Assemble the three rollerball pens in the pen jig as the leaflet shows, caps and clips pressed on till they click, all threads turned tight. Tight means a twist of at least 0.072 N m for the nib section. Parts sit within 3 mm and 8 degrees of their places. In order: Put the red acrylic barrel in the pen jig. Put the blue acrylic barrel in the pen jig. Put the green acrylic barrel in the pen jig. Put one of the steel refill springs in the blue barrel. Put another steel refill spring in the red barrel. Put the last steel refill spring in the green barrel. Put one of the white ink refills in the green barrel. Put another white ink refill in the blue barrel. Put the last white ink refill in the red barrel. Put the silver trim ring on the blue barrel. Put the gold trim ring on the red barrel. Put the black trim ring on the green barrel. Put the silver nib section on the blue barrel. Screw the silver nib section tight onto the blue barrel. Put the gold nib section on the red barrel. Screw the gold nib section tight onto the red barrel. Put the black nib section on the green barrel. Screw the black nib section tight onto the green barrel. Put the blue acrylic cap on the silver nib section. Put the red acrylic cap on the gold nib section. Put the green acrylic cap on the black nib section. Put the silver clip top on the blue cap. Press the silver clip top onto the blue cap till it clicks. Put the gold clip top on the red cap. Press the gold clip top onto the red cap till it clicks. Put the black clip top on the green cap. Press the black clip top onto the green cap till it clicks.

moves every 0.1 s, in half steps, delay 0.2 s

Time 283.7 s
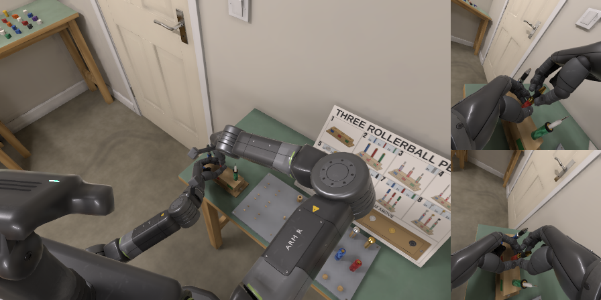C552 R483691394501600499465501594018t515530625i524563625m506564625r490540566l478539559e542613319 L482700394580531552555500416010t515465624i524441625m506440625r490457556l478458551e391711317

R500498500501432502500e519600499
R502500499500424500500
R502500499500414500500
R496500498500404500500
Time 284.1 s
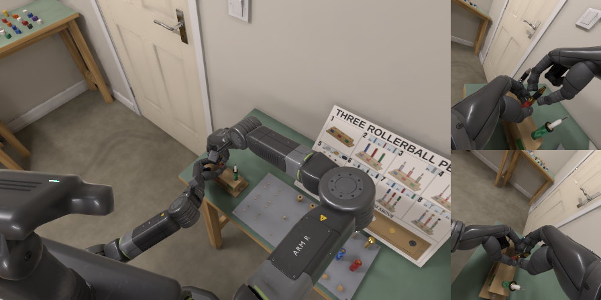C552 R482690395500600499429500570018t515530625i524563625m506564625r490540566l478539559e546626319 L482700394580531552555500416010t515465624i524441625m506440625r490457556l478458551e391711317

R496498498500394500500
R497498499500386500500
R497498499500380500500e386508574 Lt500488496
R497498499500380500500
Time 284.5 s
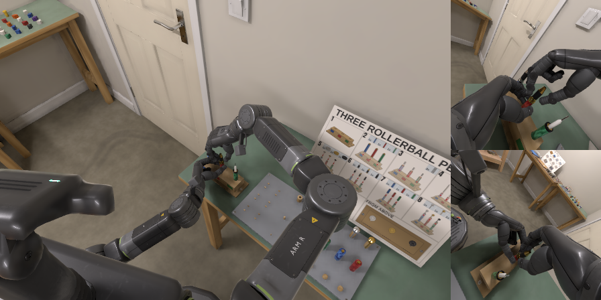C552 R483691395500600499401500517018t515530625i524563625m506564625r490540566l478539559e540637325 L482700394579531552555500416010t515465624i524441625m506440625r490457556l478458551e391711317

R497498499502390499500
R499498498501404497500
R499496498501424497500
R498494497501456497500
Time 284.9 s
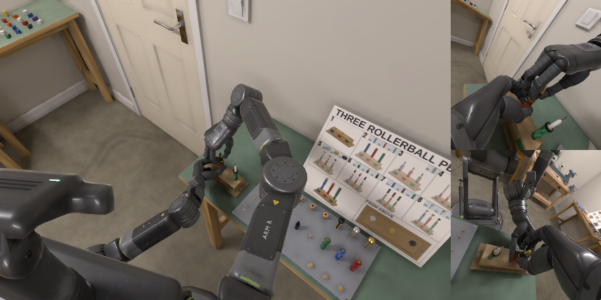C552 R483691395499600499417498444018t515530625i524563625m506564625r490540566l478539559e517639338 L482700394580531552555500416010t515465624i524441625m506440625r490457556l478458551e391711317

R501496497
hold
R503498498
hold
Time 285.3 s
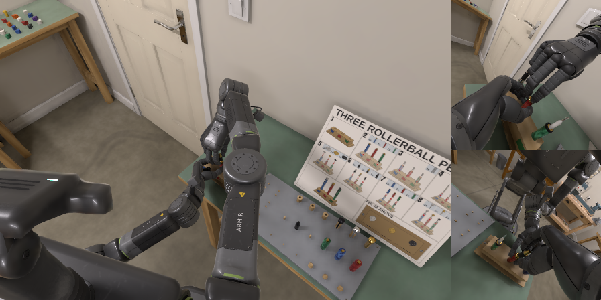C552 R482691395498600499442498419018t515530625i524563625m506564625r490540566l478539559e500638342 L482700395580531552555500416010t515465624i524441625m506440625r490457556l478458551e391711317

hold
R501498497501504497500t500503500i500498500m500498500
R501498497501506497500t500506500i500496500m500495500
R501498497500508500500i500496500
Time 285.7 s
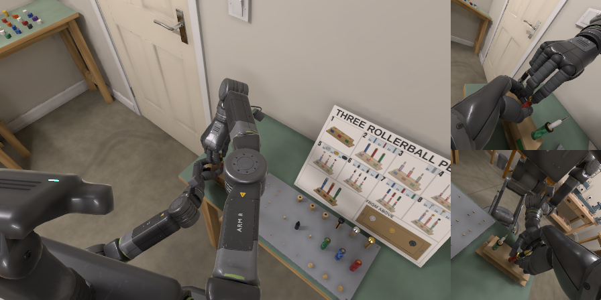C552 R483691395499600499441499419018t515530625i524563625m506564625r490540566l478539559e500638343 L482700394580531552555500416010t515465624i524441625m506440625r490457556l478458551e391711317

R499496498500508500500t500505500i500495500m500495500
R498498497500510500500t500500499i500495500m500495500
R498498497500518500500i500495500m500495500
R501498497500550500500i500500499m500495500e583500477
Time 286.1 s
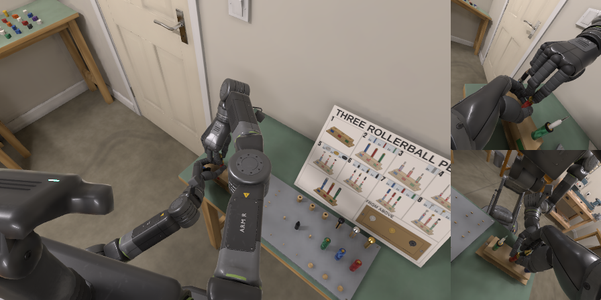C552 R483691395500600499438500422009t515535625i524559625m506559625r490540566l478539559e502638342 L482700394580531552555500416010t515465624i524441625m506440625r490457556l478458551e391711317

R502498499502586499500t500502500i500499500m500500499
R503498498500608500500t501507499i499498499m500499499r500500499
R501496497501616502500t501510498i499495499m500497498r500500497l501500498e634504430
R499496498501618502500t502512497i499494498m500495498
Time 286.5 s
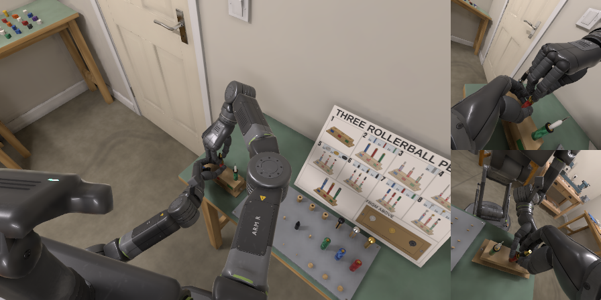C552 R483691395502600499417501444007t515533624i524557625m506555626r490540566l478539559e516638338 L482700395580531552555500416010t515465624i524441625m506440625r490457556l478458551e391712317

R498496497503618501500r500500497l501500497e602478425
R498496497503608501500i498493498m499494498r500500497
R498496497503598501500l501500498e550446456
R497496499501588502500r500500497l500500498
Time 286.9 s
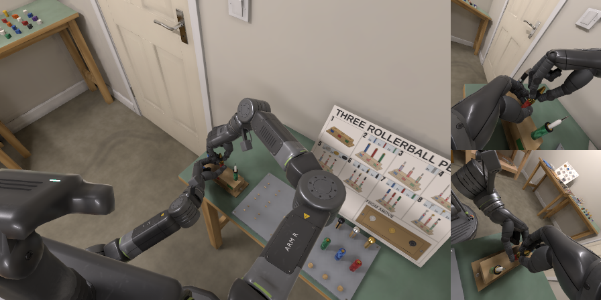C552 R483691395501600499401502517004t514536624i524556625m507555625r490540563l479539557e539637325 L482700394580531552555500416009t514465624i524441625m506440625r490457556l478458551e391711317

R497496499501580502500e514430481
R497496499503576501500t503511496r500501497l500500498
R496496498502574499500e495448496
R496496498500576500500r500501498l500501498e490482507
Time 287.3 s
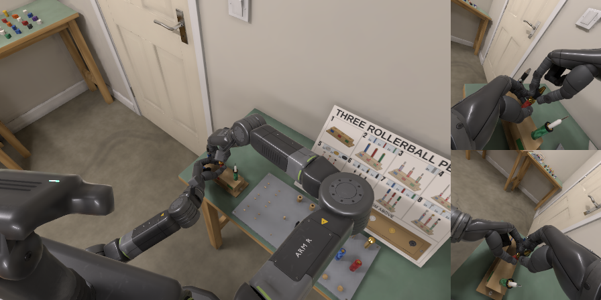C552 R483691395500600499429501570004t514535624i523555626m506554625r490540560l479540555e546627319 L482700394580531552555500416009t514465624i524441625m506440625r490457556l478458551e391711317

R497498499500580500500 Lt502488497
R497496499500588500500
R496496498500600500500r499501499l500501499
R497496499500610500500e439490549
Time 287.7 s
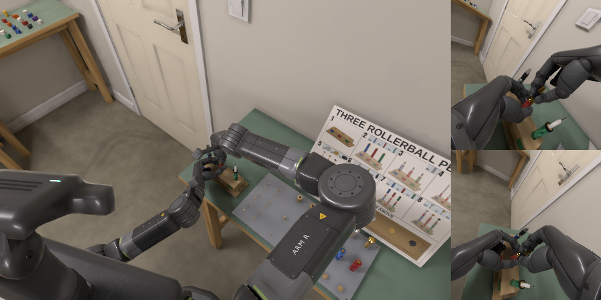C552 R483691395500600499471501596004t515535624i524555626m506554625r490541557l478540552e545621319 L482700394580531552555500416010t515465624i524441625m506440625r490457556l478458551e391712317

R496496501499618498500
R497496499499620498500r500502499l500501499
R496500498499620498500e410516559
R499498498499620498500
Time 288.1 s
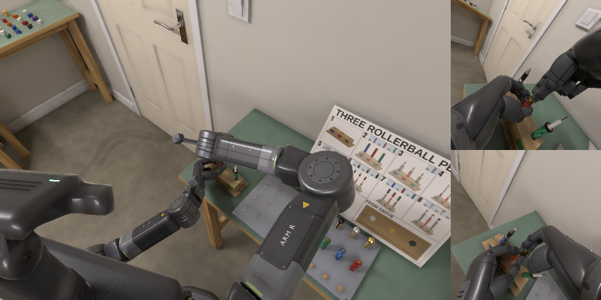C552 R483690395499600500539500592004t515535624i523555626m506554625r490542557l478541552e535619327 L482700394580531552555500416009t515465625i524441625m506440625r490457556l478458551e391711317

R498496497498620497500e405522548
R498496497496620498500
R497496495497618499500e410530535
R498498497498618501500
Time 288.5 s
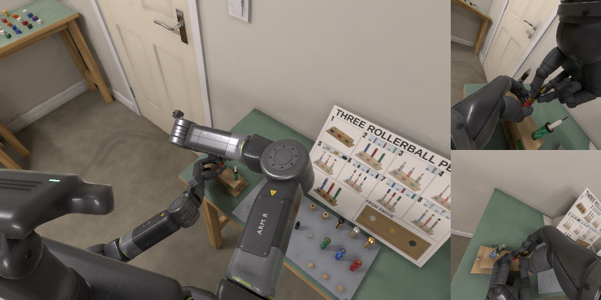C552 R483691395499600501593500538004t515535624i523555626m506554625r490543556l478542551e519623337 L482700395580531552555500416010t515465625i524441625m506440625r490457556l478458551e391712317

R498496497497620499500
R498500494497612499500e416520516
R498498494499590498500e427500511
R499496498502568499500e440490505
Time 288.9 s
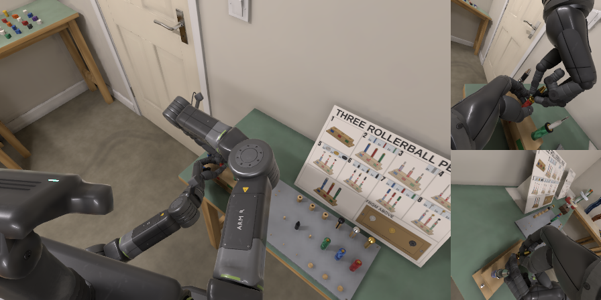C552 R483691395500600500592500461004t515535624i523555626m506554625r490543556l478542551e503629342 L482700395580531552555500416010t516465625i524441625m506440625r490457556l478458551e391711317

R499498498500554500500e448502502
R501498497500550500500e448504502
R501496497500538500500e457506501
R499494498501522502500
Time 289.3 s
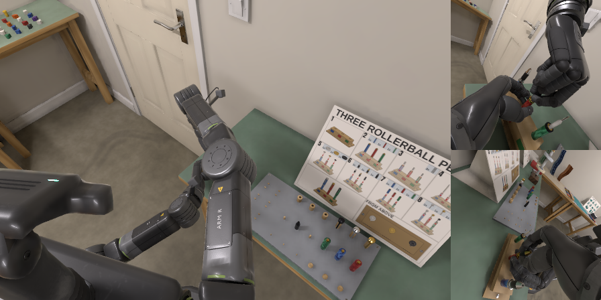C552 R483691395501600499560499420004t515535624i523555626m506554625r490543556l478542551e490629343 L482700394580531552555500416010t515465625i524441625m506440625r490457556l478458551e391711317

hold
hold
hold
R501498497500496500500t501506499i499496499m500498499
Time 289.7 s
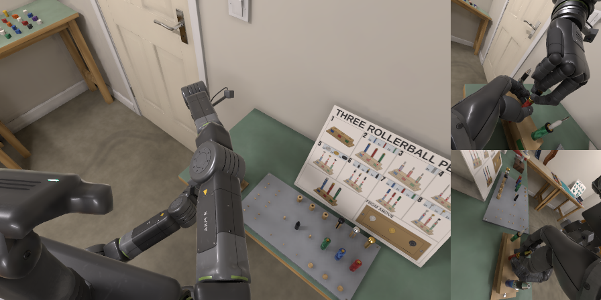C552 R483691395500600500545500411004t515535624i523555626m506554625r490543556l478542551e485630343 L482700395580531552555500416010t515465625i524441625m506440625r490457556l478458551e391711317

R501498497500494500500t499500500i500499500m500499500
R501496497500490500500t500499500i500501500m500501500
R501496497500482500500t500499500i500502500m500502500 Lt500488496
R501498497500452500500t501499500i500503500m500503500e537474497
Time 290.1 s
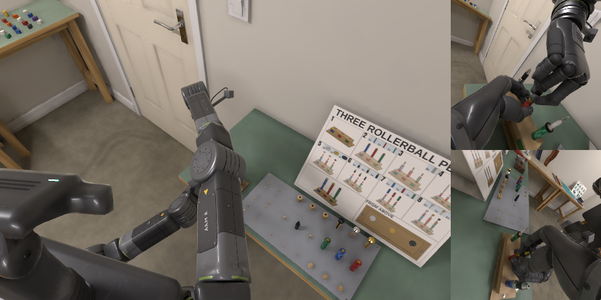C552 R483691395500600499546499411005t514534625i524556626m506554625r490543556l478542551e485630343 L482700395580531552555500416010t515465625i524441625m506440625r490457556l478458551e391711317

R501500497500418500500t501498500i500503500m500503500e564472495
R501498497501394502500t501495500i500506500m500508500r500498504l501498502e585476493
R499496498501384502500r500499503l500499502e590486487
R499496498501382502500t500498500r500498507l500499504
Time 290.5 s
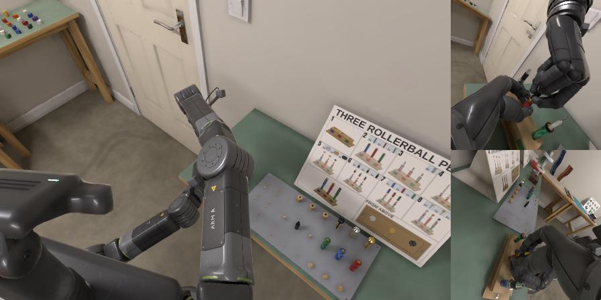C552 R483691395500600499570499429010t515532625i524559626m506557626r490543556l478542551e492625343 L482700394580531552555500416010t515465625i524441625m506440625r490457556l478458551e391711317

R497496499500382500500t500501500m501501500r500500504l500499503
R499496498500380500500r500500504l501497504
R501498497500382500500r500500502l501498503
R501498497501382502500r500500502l501500504
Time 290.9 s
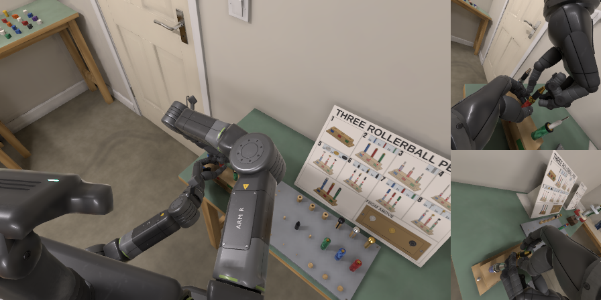C552 R483691395500600499600500499019t515529625i524563626m506564626r490541562l478540555e508621340 L482700394580531552555500416010t515465625i524441625m506440625r490457556l478458551e391711317

R501498497501380502500r500500502
R499498498501380502500r500500502e594490446
R501498497500380500500r500499501
R501498497500384500500e576502445
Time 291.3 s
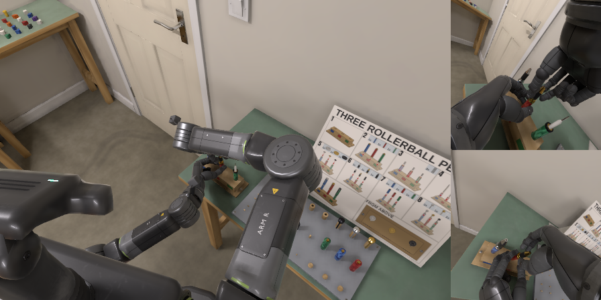C552 R483690395500600500571500570018t515530625i524564626m507563625r490541565l479539559e525616333 L482700394580531552555500416010t515465625i524441625m506440625r490457556l478458551e391711317

R501498497500388500500
R499498498499400503500
R500500500499414503500e532510473
R500498500499424503500
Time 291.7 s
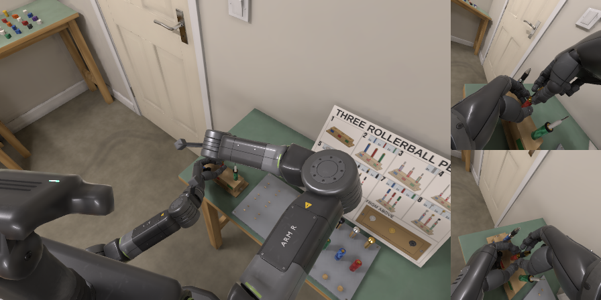C552 R483690394501600499502501600018t515530625i524564626m507563625r490540566l479539560e540616322 L482700394580531552555500416009t515465625i524441625m506440625r490457556l478458551e391711317

R499498503501428502500
R498498501501430502500e517558496
R498498501501430502500e513582501
R499498498500428500500e503596505
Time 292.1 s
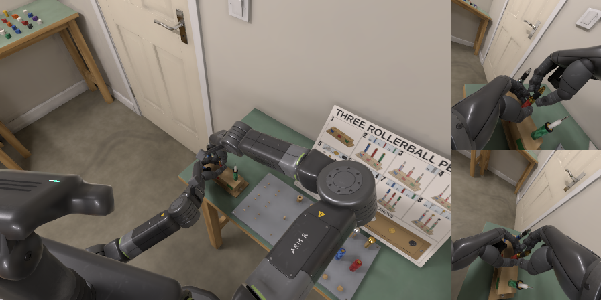C552 R483690394500600499450501586018t515530625i524564626m507563625r490540566l479539560e545619318 L482700394580531552555500416010t515465625i524441625m506440625r490457556l478458551e391711317

R499498498500416500500e482604520
R499500498500402500500
R499502498500390500500
R497498499500382500500
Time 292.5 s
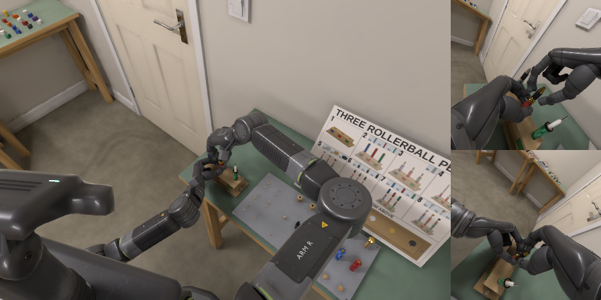C552 R483690395500600500415500552018t515530625i524564626m507563625r490540566l479539560e546635320 L483700394579531552555500416009t515465625i524441625m506440625r490457556l478458551e391711317

R496498498500380500500
R497498499500380500500e370482575
R497496499502392499500
R497494499501410497500
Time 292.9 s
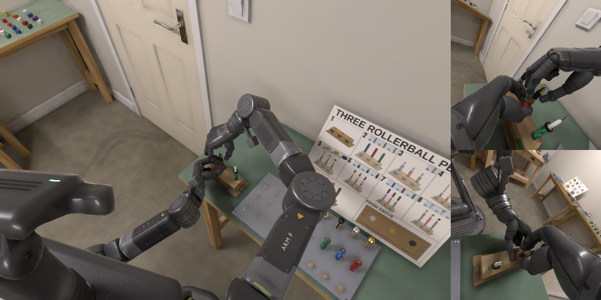C552 R483691395500600499402499481018t515530625i524564626m507563625r490540566l479539560e530642331 L482700394579531552555500416009t515465625i524441625m506440625r490457556l478458551e391711317

R499496498501422497500
R501496497501438497500
R499496498502464496500
hold
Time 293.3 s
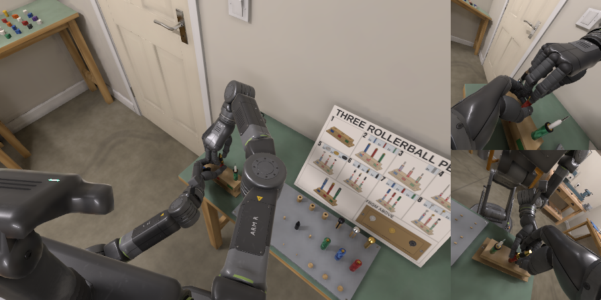C552 R483691395498600499433498426018t515530625i524564626m507563625r490540566l479539560e506639341 L482700394580531552555500416009t515465625i524441625m506440625r490457556l478458551e391711317

R502496499
R503496498501500497500
hold
hold
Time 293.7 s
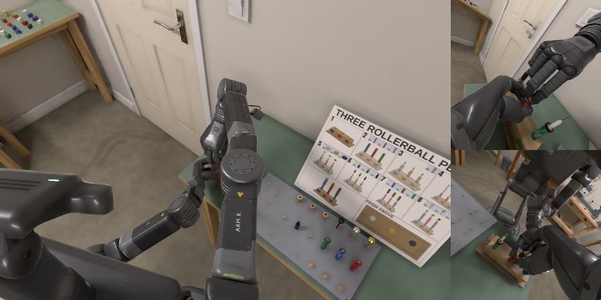C552 R482691395499600500445499416018t515530625i524564626m507563625r490540566l479539560e498638343 L482700394580531552555500416009t515465625i524441625m506440625r490457556l478458551e391711317

R499498498500502500500t500503500i500496500m500497500
R499498498500506500500t500506500i500493500m500495500
R501498497500508500500i500493500m500494500
R501498497500508500500t500505500i500492499m500494500
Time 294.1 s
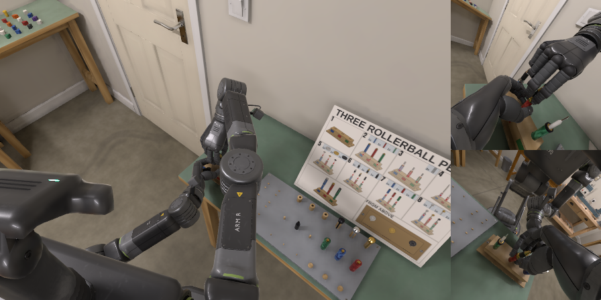C552 R483691395500600500445500416017t515530625i524563626m507563626r490540566l479539560e497638343 L482700394580531552555500416010t515465625i524441625m506440625r490457556l478458551e391711317

R501498497500510500500t500500499i500492499m500494500
R498498497500518500500t500502499i500497499m500499499
R501498497502546499500t501507498i499497499m500498499e587500482
R501498497502576499500t501513497i498496498m499498498r500500497l500500497
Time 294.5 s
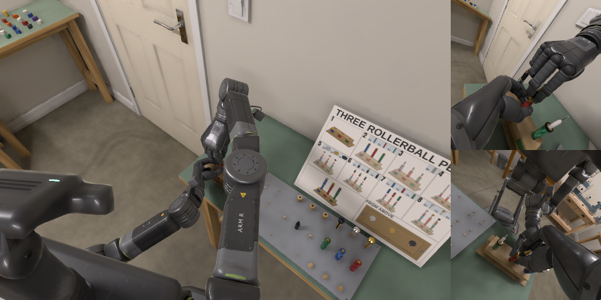C552 R483691395500600499441499420006t515534625i524556626m507556626r490540566l479539560e500638343 L482700394580531552555500416010t515465625i524441625m506440625r490457556l478458551e391711317

R502498496500600500500t502515496i498494498m499495498
R501496497501612502500t502513496i498493497m499494497r500500497l501500497e639512434
R501496497501618502500t503512496r500500497l501501498
R498496497501620502500i498492497l501501498e611490424
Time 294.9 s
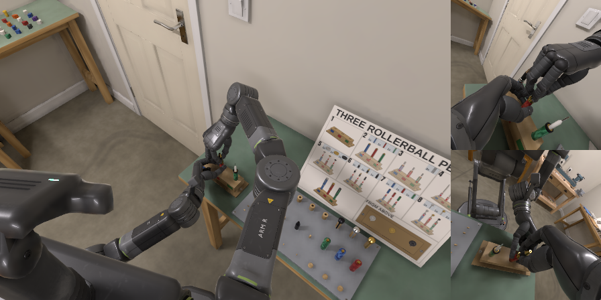C552 R483691395501600500413501451004t514536624i524555626m506556625r490540563l479539557e520639337 L482700395580531552555500416009t515465624i524441625m506440625r490457556l478458551e391711317

R498496497501616502500r500500497l500500498
R496496498501606502500r500500497l500500498e563456447
R497496499501596502500
R497496499503586501500r500501497l500501498
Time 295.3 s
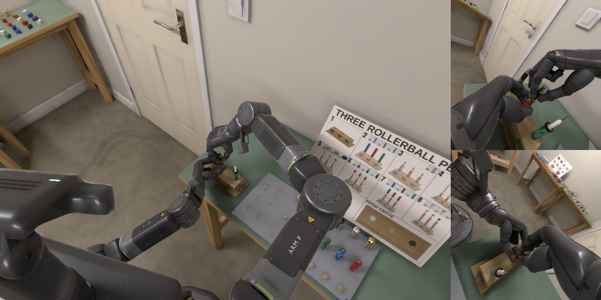C552 R483691395501600499404502526004t514536624i524555626m506556625r490540560l479540555e541638323 L483700394580531552555500416009t515465624i524441625m506440625r490457556l478458551e391711317

R497496499503580501500e510442486
R496496498501576502500e501454494
R496496498500580500500t504512496r499501499l500501499e495480503
R497498499500584500500
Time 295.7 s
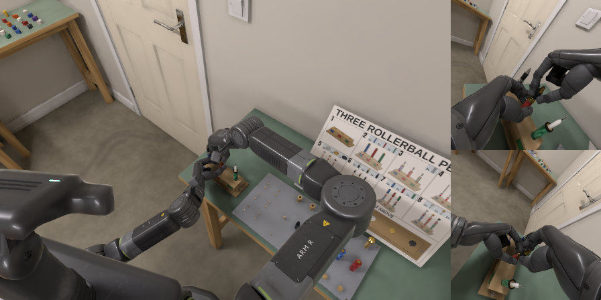C552 R483691395501600500435501576004t514536624i524555626m506555625r490541557l479541552e547628318 L483700394580531552555500416009t515465624i524441625m506440625r490457556l478458551e391711317

R497496499500590500500
R497496499500602500500r500502499l500500499
R497496499499614498500e440496553
R497496499499622498500
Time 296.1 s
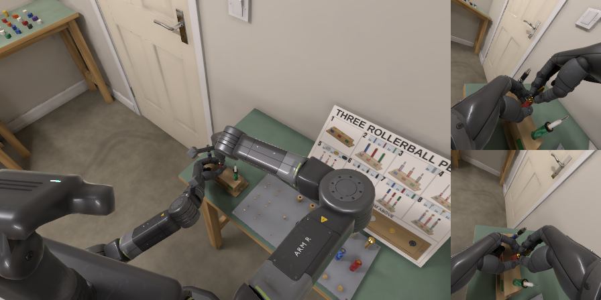C552 R483691394500600499483501599004t514536624i524555626m506555625r490542556l478542552e545625319 L483700394580531552555500416009t515465624i524441625m506440625r490457556l478458551e391712317

R498496501499622498500e410496564
R497496499499622498500
R499496498498622497500
R498498497498622497500
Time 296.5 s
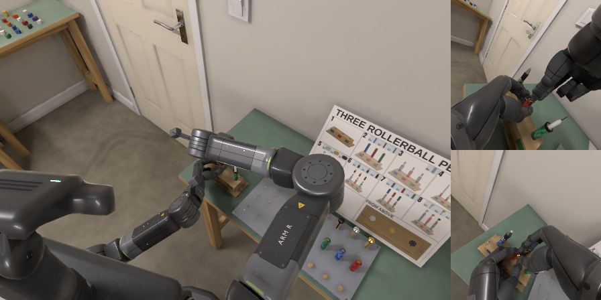C552 R483691395499600500556501583004t514536624i524555626m506555625r490543556l478542551e533625329 L482700395580531552555500416009t515465624i524441625m506440625r490457556l478458551e391712317

R498498497498622497500e402510541
R498498497497622499500e400494535
R498494497499622498500
R498496497499620498500e411520519
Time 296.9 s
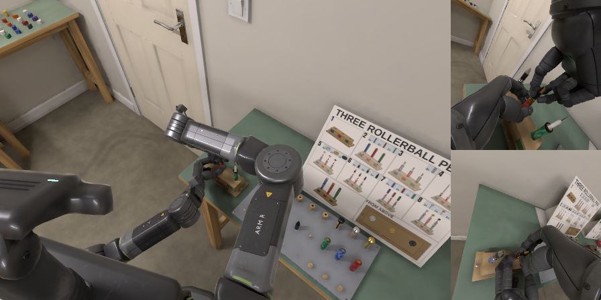C552 R483691395500600500598500519004t514536624i524555626m506555625r490543556l478542551e515629339 L482700395580531552555500416009t515465624i524441625m506440625r490457556l478458551e391711317

R499498496497614499500e414512513
R499496496500588500500e430498511
R501496497500560500500e451496502
R501496497500544500500e460500501
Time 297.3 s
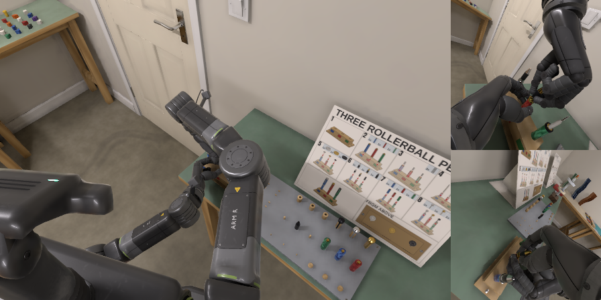C552 R483691395500600499582499443004t514536624i524555626m506555625r490543556l478542551e498630343 L482700394580531552555500416009t515465624i524441625m506440625r490457556l478458551e391711317

R501496497500540500500e460504501
R499498496500540500500e458506502
R501496497500536500500e457508498
R499496498i498492497m500497498
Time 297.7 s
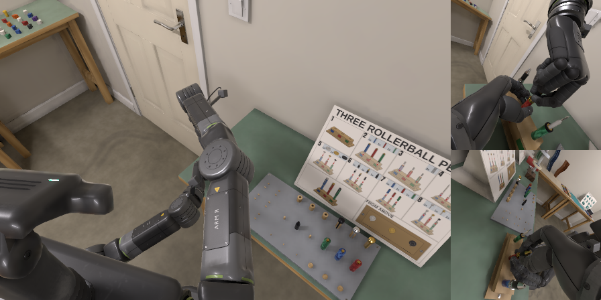C552 R483691395500600499557499418004t514536624i524555626m506555625r490543556l478542551e489629343 L482700394580531552555500416009t515465624i524441625m506440625r490457556l478458551e391711317

R499494498501508502500
hold
R501496497
hold
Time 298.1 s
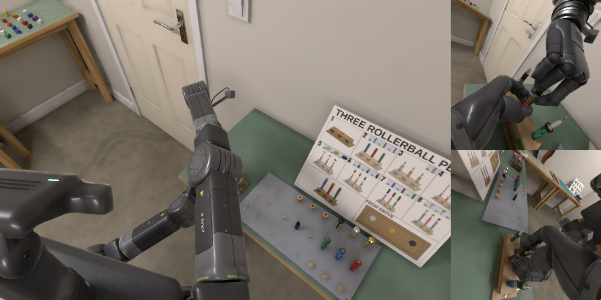C552 R483691395500600499543499410004t514536624i524555626m506555625r490543556l478542551e484631343 L482700395580531552555500416009t515465624i524441625m506440625r490457556l478458551e391711317

hold
R499496496500496500500t503511497m500496499
R499496496500494500500t502505499i499497499m500498500
R501496497500490500500t500499500i500501500m500501500
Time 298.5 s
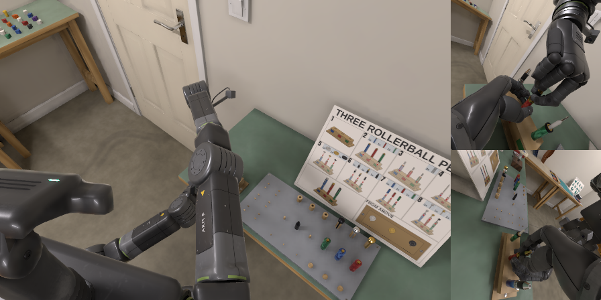C552 R483691395500600500542500409004t514536624i524555626m506555625r490543556l478542551e484630343 L482700395580531552555500416009t515465624i524441625m506440625r490457556l478458551e391711317

R501498497500484500500
R501498497500452500500t500499500i500502500m500502500e533470499 Lt502488496i499506498
R502498496500420500500t500498500i500502500m500503500e560458495
R501496497500394500500t500497500i500504500m500504500e578462493
